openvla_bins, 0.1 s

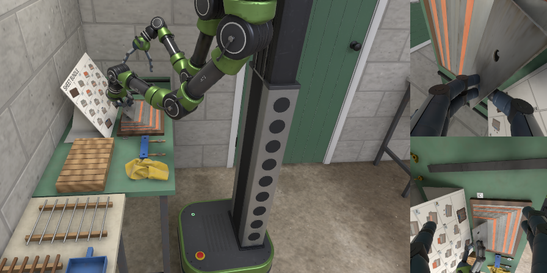R -359 -376 1594, -25 92 31, 95 16 27, 126, tips 0 -75 145, 12 74 147, -12 74 146. L -381 -162 1467, 18 29 94, -86 51 1, 0, tips 0 8 145, 12 -5 146, -12 -5 145. Base. Camera 1583, 5 -83 -56

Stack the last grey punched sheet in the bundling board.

128 128 128 128 128 128 255 128 128 128 128 128 128 128 128 128 128 128 128 128 128 128 1 128 128 128 128 128 128 128 128 128 128 128 128
